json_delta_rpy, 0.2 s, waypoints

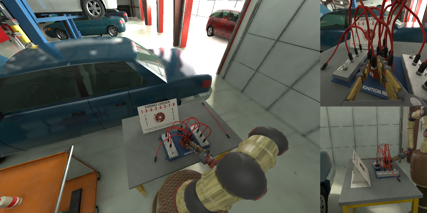R 355 -216 116, 91 27 -32, 29 -96 0, 25. Base. Camera 51 160 1010, 66 -22 -71, -32 -95 0

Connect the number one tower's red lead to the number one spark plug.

{"arm": {"position": {"x": -20.1, "y": -4.6, "z": 10.8}, "rotation": {"roll": -0.1, "pitch": 0.4, "yaw": 1.5}}, "base": {"forward": 0.0, "left": 0.1, "turn_left": 0.0}}
